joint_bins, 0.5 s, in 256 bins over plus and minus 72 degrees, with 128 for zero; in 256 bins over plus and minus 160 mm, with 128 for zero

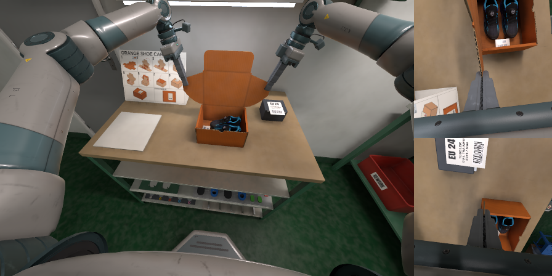R joints 104 31 -94 65 -68 90 -53, 742 -208 227, -1 26 -97, -100 4 3, 2. L joints 101 27 -89 62 108 -92 -53, 750 170 227, -2 -26 -97, -100 -1 2, 2. Torso joints 675. Base. Head 6 49. Camera 136 7 547, 65 7 -75, 10 -100 0

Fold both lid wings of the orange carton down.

135 138 121 162 119 112 199 0 134 138 121 162 121 143 199 0 128 128 128 128 128 128
